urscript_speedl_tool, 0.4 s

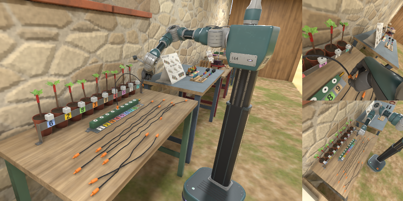R -45 369 1276, -27 96 4, 16 0 99, 0, tips 14 36 124, 16 58 125, 7 44 66, -10 41 58, -21 40 53. Base. Camera 558, 2 37 93, 100 -6 0

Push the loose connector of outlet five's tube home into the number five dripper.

speedl(in_tool([0.202, 0.090, 0.088, 0.15, 0.92, -0.27]), a=5)
rq_move(255)
set_thumb([0.000, 0.000, 0.000])
set_index([0.000, 0.000, 0.000])
set_middle([0.000, 0.001, -0.003])
set_ring([-0.002, 0.002, -0.002])
set_little([-0.001, 0.002, -0.002])
set_base([0.000, 0.000, 0.000])
